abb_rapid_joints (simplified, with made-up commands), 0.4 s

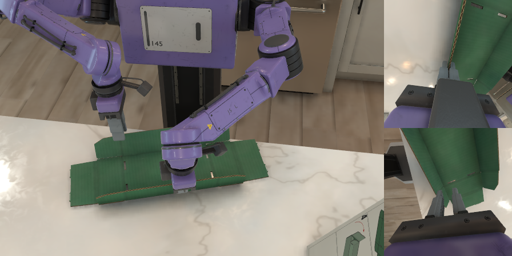R joints 129 36 63 108 91 87 -59, 470 -96 106, 9 8 -99, 99 11 10, 23. L joints 103 12 72 55 -21 -114 4, 575 68 45, -25 -8 -97, -93 -27 26, 6. Torso joints 712. Base. Camera 1260 197 928, -70 -10 -71, -12 99 -2
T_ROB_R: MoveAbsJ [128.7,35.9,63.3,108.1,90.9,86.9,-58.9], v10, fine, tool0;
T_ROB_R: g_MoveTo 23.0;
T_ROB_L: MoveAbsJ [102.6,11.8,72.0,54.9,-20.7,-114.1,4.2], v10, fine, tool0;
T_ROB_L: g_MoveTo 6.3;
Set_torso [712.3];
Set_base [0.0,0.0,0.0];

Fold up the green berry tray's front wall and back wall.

T_ROB_R: MoveAbsJ [131.0,38.7,61.9,112.6,89.8,88.3,-37.2], v60, fine, tool0;
T_ROB_R: g_MoveTo 19.0;
T_ROB_L: MoveAbsJ [100.1,7.0,75.3,48.8,-21.7,-119.7,-1.4], v80, fine, tool0;
T_ROB_L: g_MoveTo 0.0;
Set_torso [713.5];
